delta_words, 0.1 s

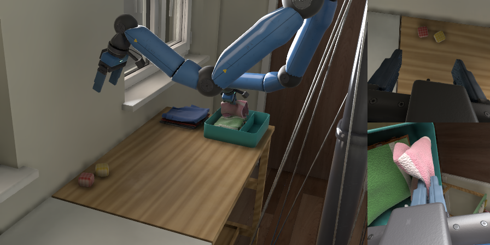R 277 722 2026, 29 69 67, 27 -73 63, 8. L -248 463 1420, -34 93 16, 43 0 90, 84. Base. Camera 875, 2 39 92, 100 -4 0

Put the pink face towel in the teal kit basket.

R left 6 down 12 near 14 tipnear 1 tipleft 1 close 1 L right 0 B500500500
